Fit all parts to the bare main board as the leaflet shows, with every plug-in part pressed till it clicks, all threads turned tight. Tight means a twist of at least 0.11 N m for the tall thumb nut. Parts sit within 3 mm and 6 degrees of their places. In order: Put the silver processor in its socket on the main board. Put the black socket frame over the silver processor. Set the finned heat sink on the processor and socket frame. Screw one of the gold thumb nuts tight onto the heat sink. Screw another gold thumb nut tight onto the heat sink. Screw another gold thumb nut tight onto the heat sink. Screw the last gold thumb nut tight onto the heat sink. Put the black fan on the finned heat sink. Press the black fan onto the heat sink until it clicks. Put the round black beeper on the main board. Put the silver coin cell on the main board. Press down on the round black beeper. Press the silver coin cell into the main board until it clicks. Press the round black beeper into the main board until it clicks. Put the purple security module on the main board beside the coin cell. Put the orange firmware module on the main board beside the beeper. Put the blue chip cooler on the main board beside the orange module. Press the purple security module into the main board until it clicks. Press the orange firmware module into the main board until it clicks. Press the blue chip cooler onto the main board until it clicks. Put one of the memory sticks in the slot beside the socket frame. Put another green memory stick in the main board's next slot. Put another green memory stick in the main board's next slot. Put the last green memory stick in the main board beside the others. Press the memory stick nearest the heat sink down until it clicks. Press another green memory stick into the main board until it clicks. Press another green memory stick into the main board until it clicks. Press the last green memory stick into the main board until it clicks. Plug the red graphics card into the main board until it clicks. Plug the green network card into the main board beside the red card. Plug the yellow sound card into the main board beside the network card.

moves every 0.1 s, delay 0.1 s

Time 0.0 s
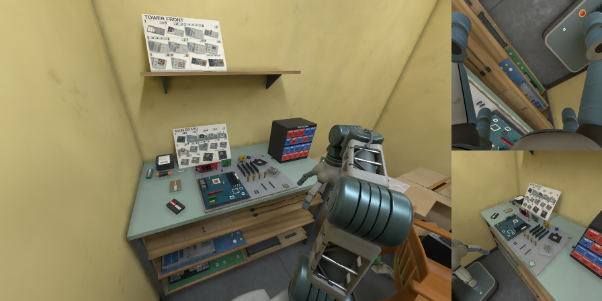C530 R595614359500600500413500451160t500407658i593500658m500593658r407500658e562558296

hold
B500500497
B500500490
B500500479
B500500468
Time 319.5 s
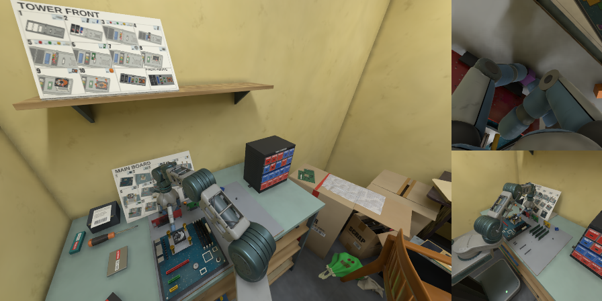C530 R426679390505599487592500539008t500487658i476500598m500514658r374500636e476595355

hold
R500495500
R500488500
R500480500
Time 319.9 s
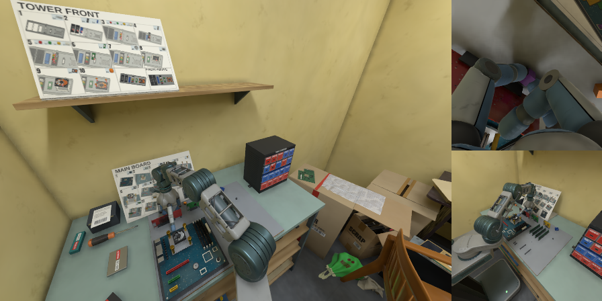C530 R426678390505599487592500539008t500487657i476500598m500514657r374500636e477594354

R500473500
R501467498
R503464495
R508466485
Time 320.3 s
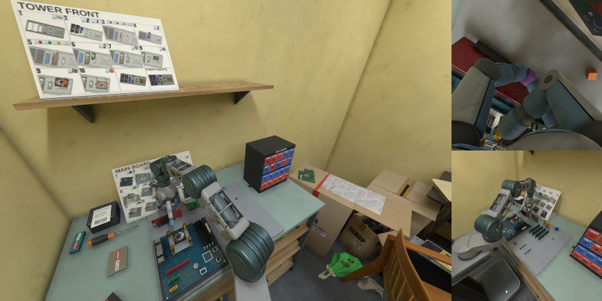C530 R426668390505599487592500539008t500487657i476500598m500514657r374500636e477590353

R515471475
R521481466499499500500e528477481
R525490460499496500500
R529498457500489500500
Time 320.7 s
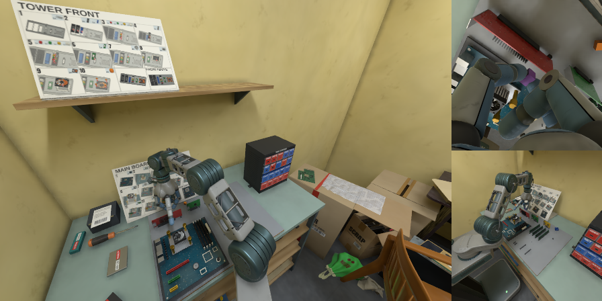C530 R433655378505599487592501540008t500487657i476500598m500514657r374500636e489578344

R531501455501481501500
R534504456501471502500
R536507457501463502500
R537509457501457501500
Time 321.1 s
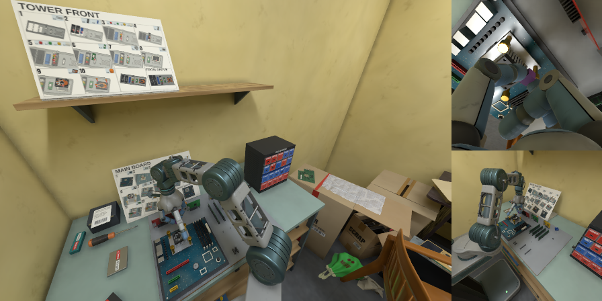C530 R446656359506599491573502568008t500487657i476500598m500514657r374500636e504569330

R537509456502455500500
R538508457502454499500
R538508457501454498500
R538509457500454497500
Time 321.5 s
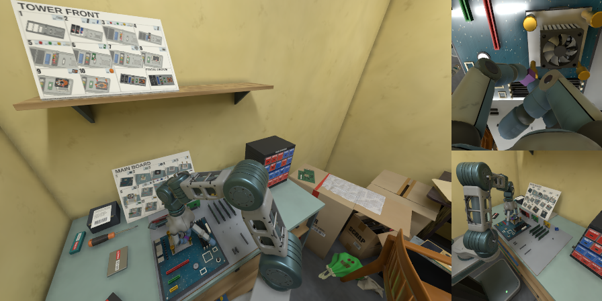C530 R462660341509600500516499599008t500487657i476500598m500514657r374500636e518563316

R536511459500455496500
R530516466500463496500e518496484
R522521474499473496500
R512522486499485498500
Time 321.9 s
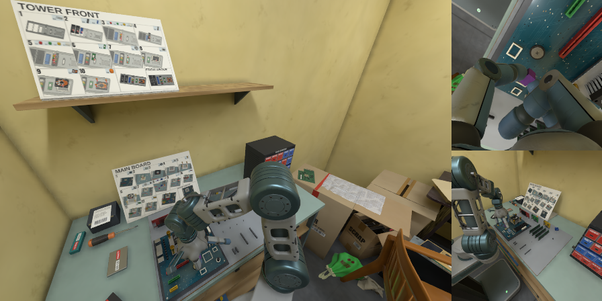C530 R476666325511599507458498591008t500487657i476500598m500514657r374500636e526560309

R504519495
R500512500
R500504500
hold
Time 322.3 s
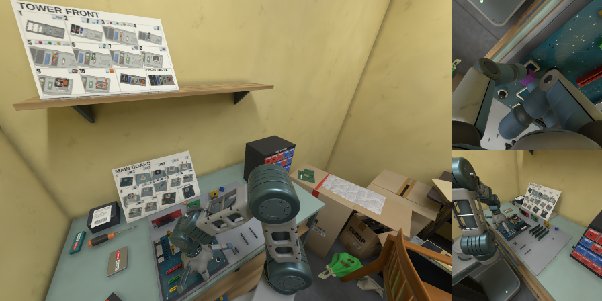C530 R478673323512599507450500587008t500487657i476500598m500514657r374500636e524561309

hold
R499502500
R499504499
R499505499
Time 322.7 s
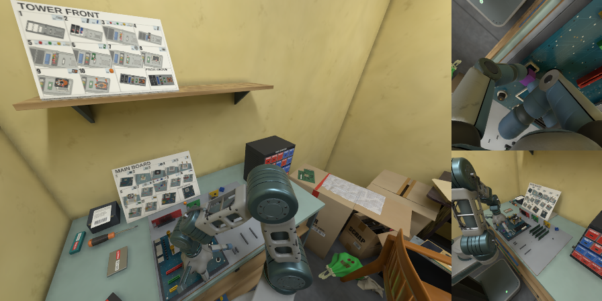C530 R478674323512599507450500587008t500487657i476500598m500514657r374500636e523561309

R500504500500500501500
R500502500
R500501500
hold
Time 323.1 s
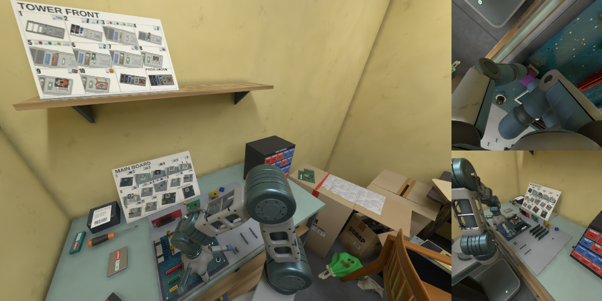C530 R478675323511599507450499587008t500487657i476500598m500514657r374500636e523561309

hold
Rt500489500m500508500
Rt500482499m500510499
Rt500485496m500510499
Rt500494500m500506500
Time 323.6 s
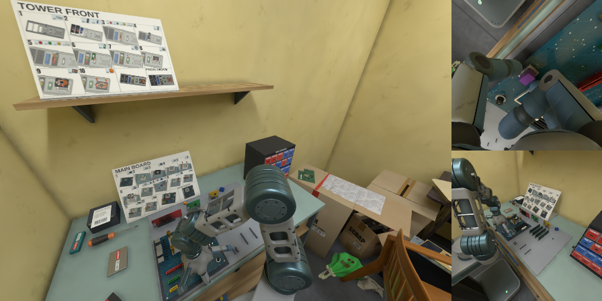C530 R478675323511599507450499587027t500475657i476500598m500520657r374500636e523561309

Rt500503501m500501501
Rt500506503m500499501
hold
Rt500503500
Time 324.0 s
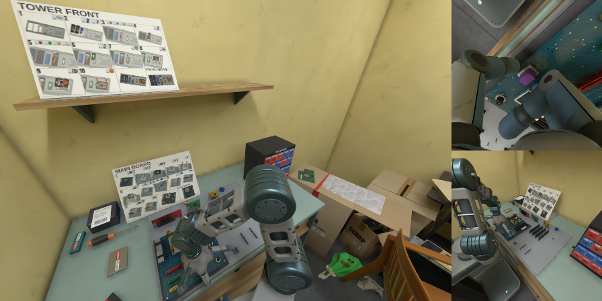C530 R478675323511599507450499587029t500476658i476500598m500523657r374500636e523561309

Rm500499500
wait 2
R500493500
R500486500
R500481500
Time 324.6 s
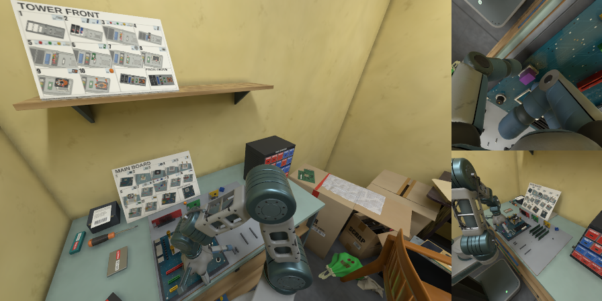C530 R478673323511599507450499587026t500478657i476500598m500522657r374500636e525560309

R500481500
R500488500
hold
R500500500
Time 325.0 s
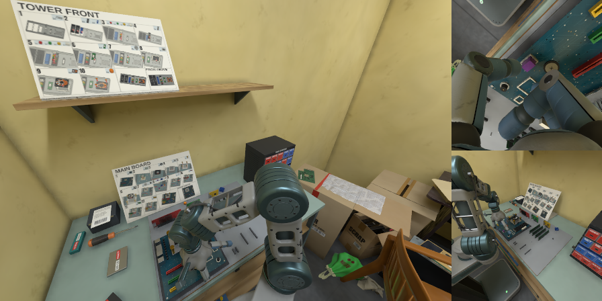C530 R478667323511599507450499587026t500478657i476500598m500522657r374500636e528560309

hold
Rt500494500i514500532m500506500r502500502
Rt500487500i581500565m500517500
Rt500474500i644500538m500529500r502500502
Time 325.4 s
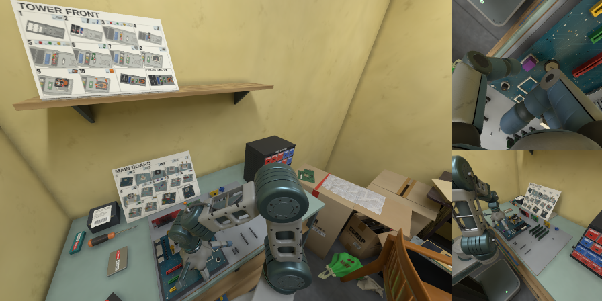C530 R478667323511599507450499587036t500472657i488500628m500527658r375500637e528560309

Rt500468501m500537500
Rt500461500i582500485m500535501
Rt500462500i527500485m500540499
Rt500468500i511500491m500532500
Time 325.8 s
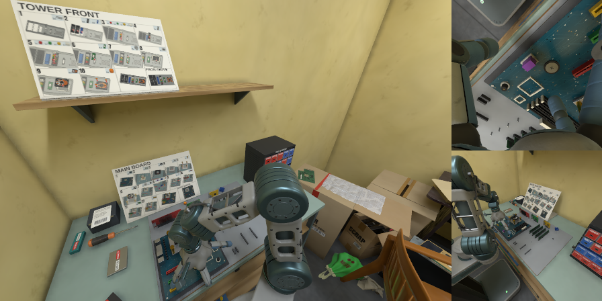C530 R478667323511599507450499587120t500429658i614500646m500568659r376500638e528560309

Ri510500492
hold
Rt500494499m500507499
Rt500503500i503500496m500498499r502500501
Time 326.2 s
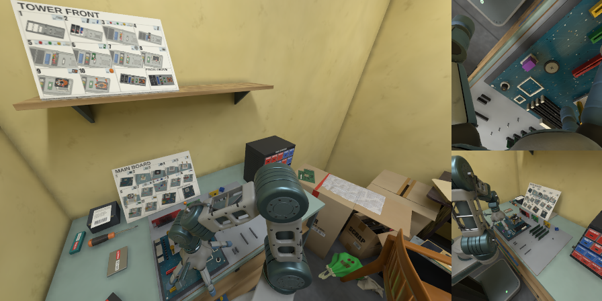C530 R478667323511599507450499587160t500409658i624500639m500590658r376500638e528560309

Rt500522503m500485504r513500510
Rt500547506m500474507r517500513
Rt500547502i501500498m500474505r523500515
Rt500543497i501500499m500474503r524500513
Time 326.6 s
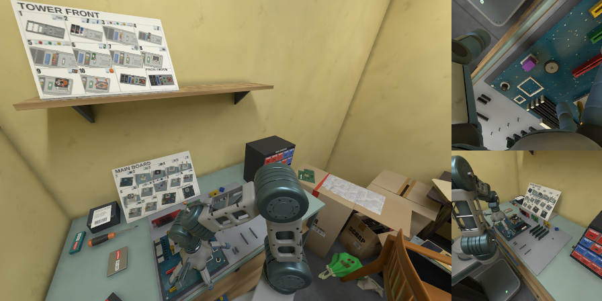C530 R478667323511599507450499587104t500448664i626500636m500571663r391500649e528560309

Rt500530494m500474501r525500512
Rm500474499r525500509
Rm500474497r526500507
Rm500477495r526500506
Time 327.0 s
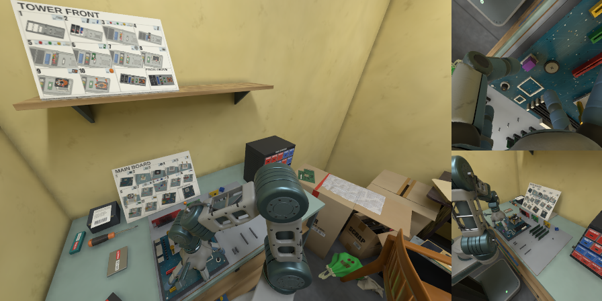C530 R478667323511599507450499587045t500477658i627500636m500541663r420500662e528560309

Rm500482495r527500503
Rm500488496r527500501
Rm500493497r527500499
Rr526500497
